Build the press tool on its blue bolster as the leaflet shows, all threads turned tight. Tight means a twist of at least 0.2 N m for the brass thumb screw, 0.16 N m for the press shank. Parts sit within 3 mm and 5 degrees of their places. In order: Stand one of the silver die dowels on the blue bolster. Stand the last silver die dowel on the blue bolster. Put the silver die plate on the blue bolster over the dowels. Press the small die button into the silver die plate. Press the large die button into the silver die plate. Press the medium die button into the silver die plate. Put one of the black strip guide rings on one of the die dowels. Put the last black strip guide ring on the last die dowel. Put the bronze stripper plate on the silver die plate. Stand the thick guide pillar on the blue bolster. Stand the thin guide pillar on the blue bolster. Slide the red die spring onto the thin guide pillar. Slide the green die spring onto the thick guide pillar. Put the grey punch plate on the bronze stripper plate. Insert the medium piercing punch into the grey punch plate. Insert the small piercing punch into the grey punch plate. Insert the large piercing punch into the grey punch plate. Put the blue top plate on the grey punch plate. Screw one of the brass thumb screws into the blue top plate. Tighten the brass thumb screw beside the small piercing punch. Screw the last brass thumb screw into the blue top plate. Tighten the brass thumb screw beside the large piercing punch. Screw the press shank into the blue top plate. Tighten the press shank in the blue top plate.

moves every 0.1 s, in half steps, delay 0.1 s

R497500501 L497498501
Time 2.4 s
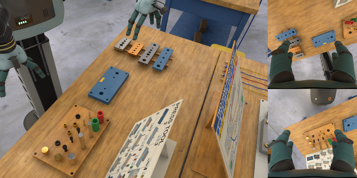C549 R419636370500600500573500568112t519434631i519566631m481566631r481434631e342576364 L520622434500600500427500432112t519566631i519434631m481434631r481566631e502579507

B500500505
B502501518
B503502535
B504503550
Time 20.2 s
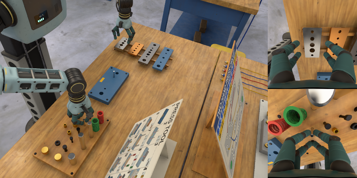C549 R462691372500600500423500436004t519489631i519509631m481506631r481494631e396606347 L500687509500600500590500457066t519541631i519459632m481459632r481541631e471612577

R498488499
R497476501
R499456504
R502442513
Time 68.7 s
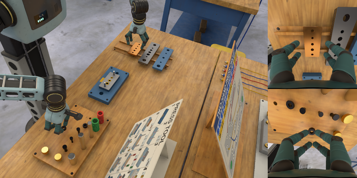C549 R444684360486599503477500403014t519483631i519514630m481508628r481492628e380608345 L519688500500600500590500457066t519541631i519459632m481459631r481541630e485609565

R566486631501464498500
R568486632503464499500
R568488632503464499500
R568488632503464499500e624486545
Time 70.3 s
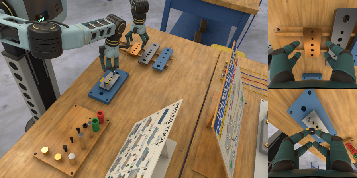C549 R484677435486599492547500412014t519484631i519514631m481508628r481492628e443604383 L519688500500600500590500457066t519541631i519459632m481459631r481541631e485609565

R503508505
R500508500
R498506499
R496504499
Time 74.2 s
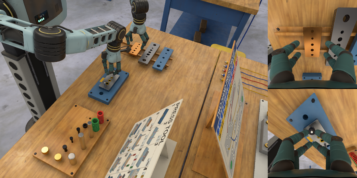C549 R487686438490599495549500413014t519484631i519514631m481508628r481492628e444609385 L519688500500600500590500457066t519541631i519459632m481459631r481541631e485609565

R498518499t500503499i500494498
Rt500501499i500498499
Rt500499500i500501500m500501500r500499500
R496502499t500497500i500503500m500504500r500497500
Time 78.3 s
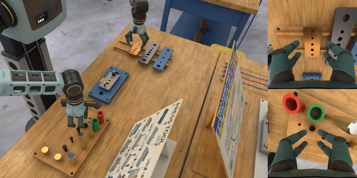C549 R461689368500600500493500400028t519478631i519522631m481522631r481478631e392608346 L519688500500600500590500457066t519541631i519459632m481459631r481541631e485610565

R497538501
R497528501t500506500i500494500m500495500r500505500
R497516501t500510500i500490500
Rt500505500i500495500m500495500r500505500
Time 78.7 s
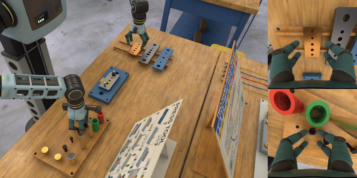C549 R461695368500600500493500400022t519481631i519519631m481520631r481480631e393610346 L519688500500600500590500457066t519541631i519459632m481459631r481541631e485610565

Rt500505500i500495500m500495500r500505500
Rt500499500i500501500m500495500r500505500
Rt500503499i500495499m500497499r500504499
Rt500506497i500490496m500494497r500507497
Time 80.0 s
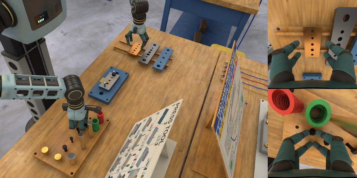C549 R461695368500600500493500400014t519486631i519516631m481508628r481492628e393610346 L519688500500600500590500457066t519541631i519459632m481459631r481541630e485610565

R500432508500496500500
R506430527500488500500e506474502
R514438550500476500500e524474505
R527456582500462500500e555472513
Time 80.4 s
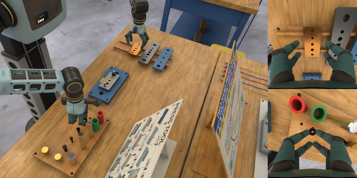C549 R461686370500600500496500400014t519486631i519516631m481508628r481492628e392608346 L519688500500600500590500457066t519541631i519459632m481459631r481541631e485610565

R534470607499450502500e578480520
R539478623500440500500e594484529
R541480632500436500500
R542482636500436500500
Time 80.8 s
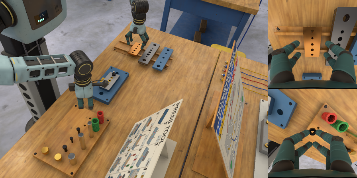C549 R467681385500600500522500402014t519486631i519516631m481508628r481492628e401604349 L519688500500600500590500457066t519541631i519459632m481459631r481541631e485610565

R542482636500436500500
R538484627502440501500
R535486616503446499500
R527488590503458499500
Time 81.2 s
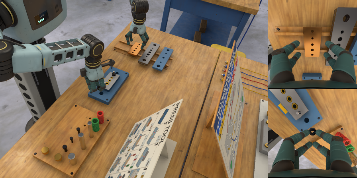C549 R473678406499600499553500415014t519486631i519516631m481508628r481492628e417602356 L519688500500600500590500457066t519541631i519459632m481459631r481541630e485610565

R516492564503470499500
R508498536503482499500
R504504516
R501508504
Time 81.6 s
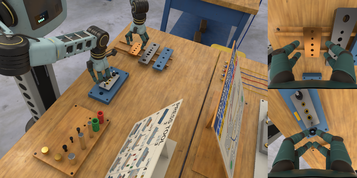C549 R476677416500600500566500425014t519486631i519516631m481508628r481492628e425602362 L519688500500600500590500457066t519541631i519459632m481459631r481541631e485610565

R498508499
R498508499
hold
hold
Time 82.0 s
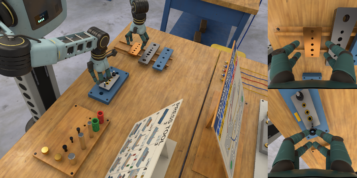C549 R477679416500600500567500426014t519486631i519516631m481508628r481492628e426603362 L519688500500600500590500457066t519541631i519459632m481459631r481541631e485610565

hold
R496500499
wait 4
R496500499t500505499i500489496
hold
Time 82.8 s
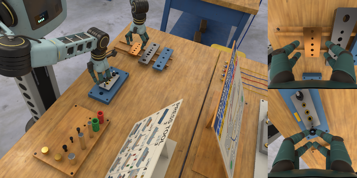C549 R477679416500600500567500425014t519486631i519516631m481508628r481492628e426603362 L519688500500600500590500457066t519541631i519459632m481459631r481541631e485610565

hold
R499508502498500499500
R503516505496500499500
R504522508
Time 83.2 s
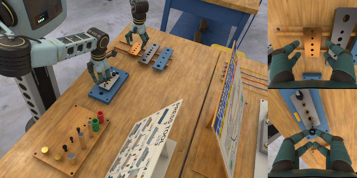C549 R477680416500600500567500425014t519485631i519515631m481508628r481492628e426604362 L519688500500600500590500457066t519541631i519459632m481459631r481541630e485610565

R505522506497500497500
R501518504
R499514502
R498512499
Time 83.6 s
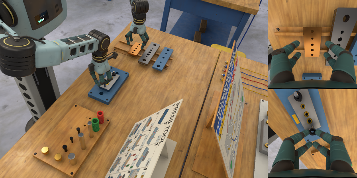C549 R478683417501600498567498425014t519485631i519515631m481508628r481492628e428605364 L519688500500600500590500457066t519541631i519459632m481459631r481541630e485610565

R498510499e506498506
R498508499i500491497e503496503
R498506499e503498503
hold
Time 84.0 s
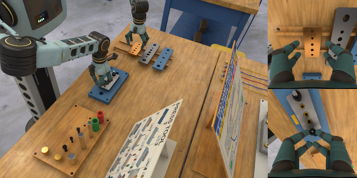C549 R478685417501600498567498425014t519485631i519515631m481508628r481492628e428605364 L519688500500600500590500457066t519541631i519459632m481459631r481541630e485610565

hold
R496500499
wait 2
R496506499 L498508499
R498512499 L496518499
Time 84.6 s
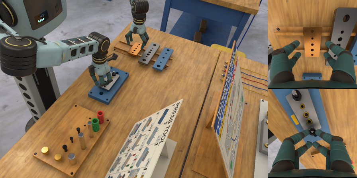C549 R478685417501600498567498425014t519485631i519515631m481508628r481492628e429605364 L519688500500600500590500457066t519541631i519459632m481459631r481541630e485610565

R498522499 L496534499
R498528499 L496544499
R496526499 L498542499
R496518499t500505498i500493498 L498532499t500494500i500505499m500507500r500493500
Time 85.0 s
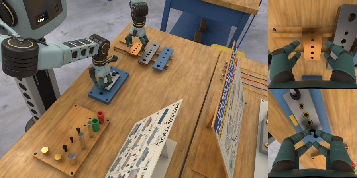C549 R478689417501600498567498425014t519485631i519515631m481508628r481492628e429606365 L519694500500600500590500457066t519541631i519459632m481458631r481541630e486611564

R496510499t500502499i500498499 L498518499t500487500i500511499m500513500r500487500
R498504499500498500500t500499500i500501500m500501500r500499500 L496508499500498500500t500488500i500511499
Rt500496500i500503500m500503500r500496500 Lt500493500i500508500m500507500r500493500
R498498499500500500500t500495500i500505500m500506500r500494500 L496500499500500500500t500490498i500516497m500517497r500484497
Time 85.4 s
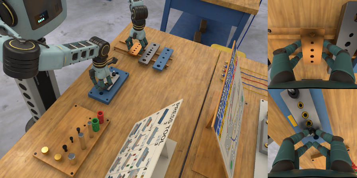C549 R478690417501600498567498426016t519484631i519517631m481508628r481492628e429608365 L519697500500600500590500457052t519534631i519465631m481465631r481534631e487612563

R497488501t500493500i500507500m500510502r500490502 Lt500478494i500533490m500535489r500467490
R496474499t500495500i500504500m500510502r500490502 Lt500469489i500545481m500546480r500455480
R495448490t500498500m500508502r500492502
R493430477t500499500i500501500m500506501r500494501
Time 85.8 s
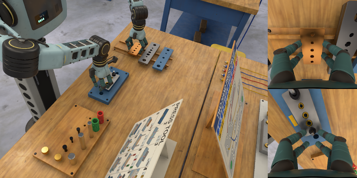C549 R478688417501600498567498426029t519477631i519523631m481518630r481482630e429607365 L519697500500600500590500457049t519532630i519467631m481467631r481532631e487612563

R487426446500498500500m500504501r500496501 Li500544481
R482436417500496500500 L496498501
R477448390502494501500 L496488501
R474458373501492503500m500501500 L496476499
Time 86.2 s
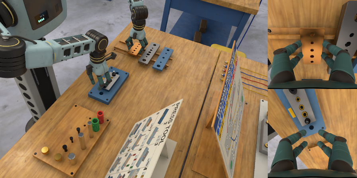C549 R476678409501600498568498426030t519477631i519523631m481522631r481478631e423603360 L519697500500600500590500457049t519532630i519467631m481467631r481532631e487612563

R472464366501492503500e412488454 L493460489
R472466361499492502500 L487450475
R470466361499492502500 L471448445
R470466359 L457456416e535480448
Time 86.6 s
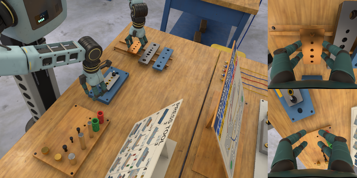C549 R473673392501600499570499429030t519477631i519523631m481523631r481478631e409601352 L518693499500600500590500457049t519532630i519467631m481467631r481532631e486611563

R471470357499494502500 L446462389
R471472357500492500500 L438468376
R471480355500492500500 L434468369
R471486357500492500500 L430468367
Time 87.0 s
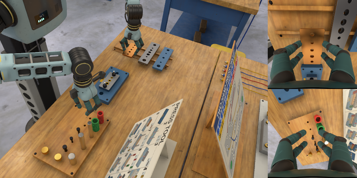C549 R469667367501600500573500432030t519477631i519523631m481523631r481478631e397601348 L511687482500600500590500457049t519532630i519467631m481467631r481532631e492608554

R470492365499494502500 L431468366e540486376
R473496377499494502500 L430470367e532486370
R478498403 L431476366e524488369
R484500430498496499500 L430480367e514492368
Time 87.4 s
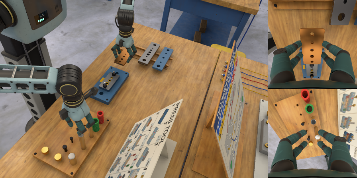C549 R466666347500600501576501435030t519477631i519523631m481523631r481478631e389603346 L501682461500600501590500457049t519532630i519467631m481467631r481532631e499606537

R490502459 L433486372
R493504481 L438492382
R495504494 L450494405
R497504501 L464496432
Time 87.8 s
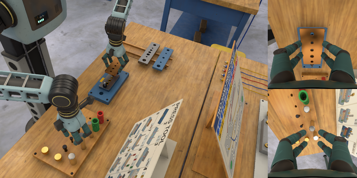C549 R464667339500600501577500436030t519477631i519523631m481523631r481478631e388604346 L491681441500600501590501457049t519532630i519467631m481467631r481532631e501605516

L478500462
L490504484
L497506497
L499506502
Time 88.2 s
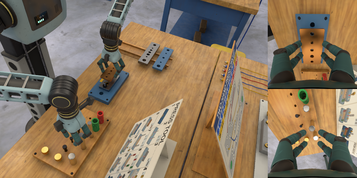C549 R464667339500600500577500436030t519477631i519523631m481523631r481478631e388604346 L488682434500600501590500457049t519532630i519467631m481467631r481532631e500606507

hold
L497502501
hold
hold
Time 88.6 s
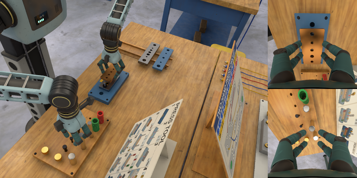C549 R464667339500600500577500436030t519477631i519523631m481523631r481478631e388604346 L488683434500600500590500457049t519532630i519467631m481467631r481532631e500607507

L499496504
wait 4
R500496506 L500496506
hold
hold
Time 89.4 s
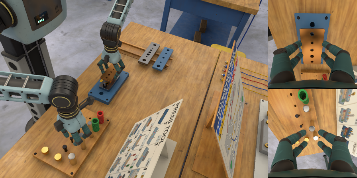C549 R464667339500600500577500436030t519477631i519523631m481523631r481478631e388604346 L488683434500600500590500457049t519532630i519467631m481467631r481532631e500607507

hold
hold
hold
L494496494
L490498484
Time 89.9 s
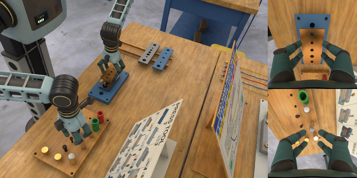C549 R464667340500600500577500436030t519477631i519523631m481523631r481478631e388604346 L488683435500600500590500457049t519532630i519467631m481467631r481532631e500607508

L488500477500502500500
L486502477
L490504484
L494504492498502499500
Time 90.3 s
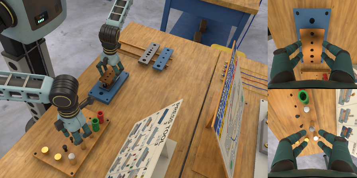C549 R464667340500600500577500436030t519477631i519523631m481523631r481478631e388604346 L486684431500600501590501456049t519532630i519467631m481467631r481532631e499608504

L496506499
L497506501
L497506503
hold
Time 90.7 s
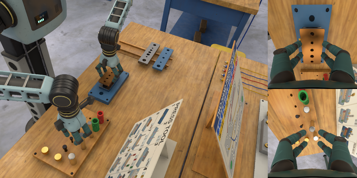C549 R464667340500600500577500436030t519477631i519523631m481523631r481478631e388604346 L486685430500600500590500456049t519532630i519467631m481467631r481532631e499609503

hold
L499498502
hold
hold
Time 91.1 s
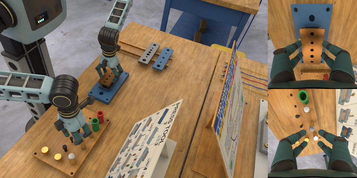C549 R464667340500600500577500436030t519477631i519523631m481523631r481478631e388604346 L486686430500600500590500456049t519532630i519467631m481467631r481532631e499609503

hold
L499504504
L499510504500498500500
L499516504
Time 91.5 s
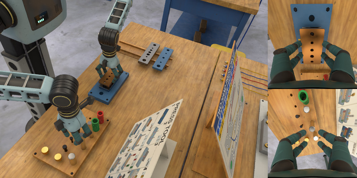C549 R464667340500600500577500436030t519477631i519523631m481523631r481478631e388604346 L486686430500600500590500456049t519532630i519466631m481467631r481532631e499609503

L499516504t500478494i500535488m500536487r500466488
L499512504t500492499i500513498m500513498r500488498
L499506504500498500500t500501500i500499500m500499500r500501500
L499500504t500503500i500497500m500497500r500503500
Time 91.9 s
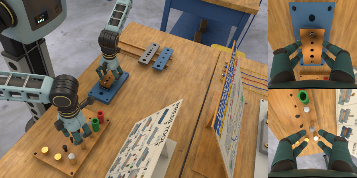C549 R464667340500600500577500436030t519477631i519523631m481523631r481478631e388604346 L486689430500600500590500456050t519533631i519466631m481466631r481533631e499611502

L499498504500500500500t500504500i500495500m500495500r500505500
L499488502t500508500i500492500m500493500r500508500
L499474504i500495500m500495500
L503456509t500504500r500504500
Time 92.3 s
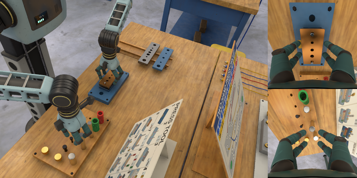C549 R464667340500600500577500436030t519477631i519523631m481523631r481478631e388604346 L486689430500600500590500457060t519537631i519461631m481461631r481537631e499611502

L511448518
L530460539
L550480562
R499498504 L571496583
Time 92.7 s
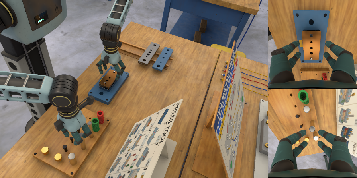C549 R464667340500600500577500436030t519477631i519523631m481523631r481478631e388604346 L488682432500600500590500457066t519541631i519459631m481459631r481541631e500607506

L584502599
L590506609e504496602
L593508612e498496600
L595508613
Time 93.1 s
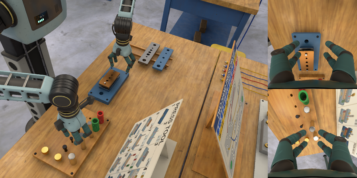C549 R464667340500600500577500436030t519477631i519523631m481523631r481478631e388604346 L501682448500600499590500456066t519541631i519459631m481459631r481541631e501607520

L596510616
L596510616
L594510615
L594510615
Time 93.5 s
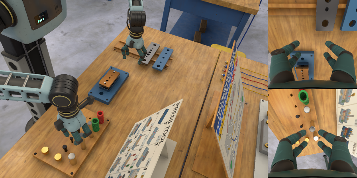C549 R464667340500600500577500436030t519477631i519523631m481523631r481478631e388604346 L516684465499600499590500456066t519541631i519459631m481459631r481541631e500607536

L593510612503498499500
L590510607
L583510599
L566508579
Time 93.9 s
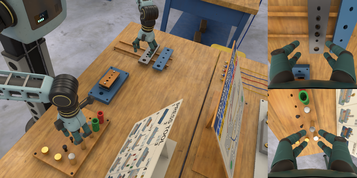C549 R464667340500600500577500436030t519477631i519523631m481523631r481478631e388604346 L529685480499600500590500457066t519541631i519459631m481459631r481541631e496609546

L545506558
L525504533e496498507
L511506518e501496498
hold
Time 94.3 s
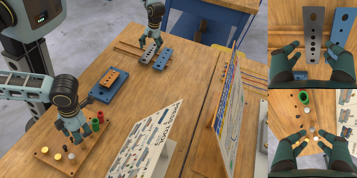C549 R464667340500600500577500436030t519477631i519523631m481523631r481478631e388604346 L538687491499600500590501457066t519541631i519459631m481459631r481541631e495610550

hold
L499502502
hold
hold
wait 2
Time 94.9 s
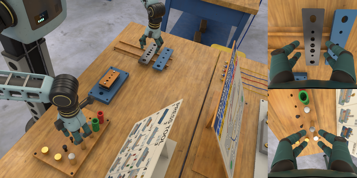C549 R464667340500600500577500436030t519477631i519523631m481523631r481478631e388604346 L538687491500600500590500457066t519541631i519459631m481459631r481541631e495609550

hold
L498498499
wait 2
R497508501
R497520501 L498500499
R497538501
R497552501
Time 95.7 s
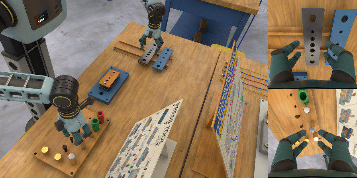C549 R464669340500600500577500436030t519477631i519523631m481523631r481478631e388604346 L538687491500600500590500457066t519541631i519459631m481459631r481541631e495609550

R497560501e515510500
R497558501 L497498501
R497548501
R497534501t500507500i500493500m500495500r500506500
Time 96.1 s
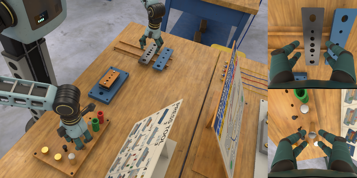C549 R464678340500600500577500436030t519477631i519523631m481523631r481478631e389606346 L538688491500600500590500457066t519541631i519459631m481459631r481541631e495609550

R497520501t500504499i500497499m500498499r500503499
R497510501500498500500t500508497i500487496m500488497r500513496
Rt500505500i500495500m500496500r500505500
R499500502500500500500t500503501
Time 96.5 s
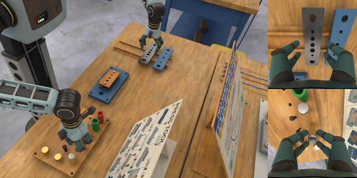C549 R464681340500600500577500436017t519483630i519516630m481516630r481485630e390607346 L538687491500600500590500457066t519541631i519459631m481459631r481541631e495609550

Rt500497501i500504501m500499502r500501502
Rm500497501r500502501
R497498501
R497496501t500506498i500491497m500494497r500507497
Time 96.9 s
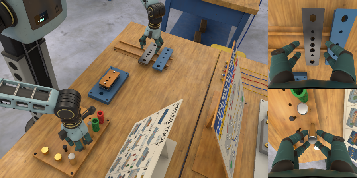C549 R464681340500600500577500436021t519481631i519519631m481514631r481487631e390607346 L538687491500600500590500457066t519541631i519459631m481459631r481541631e495609550

R497488501t500514496i500480493m500484493r500517492
R497476501t500504500i500496500m500499500r500500501
R499450504t500502500i500496499m500498500r500502500
R499422510t500509496i500484493m500489495r500511495
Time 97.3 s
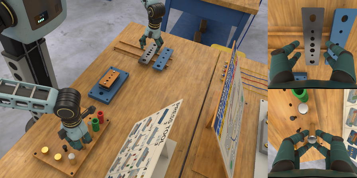C549 R464680340500600500577500436015t519484631i519516631m481508629r481493629e390607346 L538687491500600500590500457066t519541631i519459631m481459631r481541631e495609550

R502398526t500516492i500474486m500478487r500522486
R503384543t500517491i500474486r500521486
R508378557t500517492i500473486m500479488r500522487
R508380568m500479488
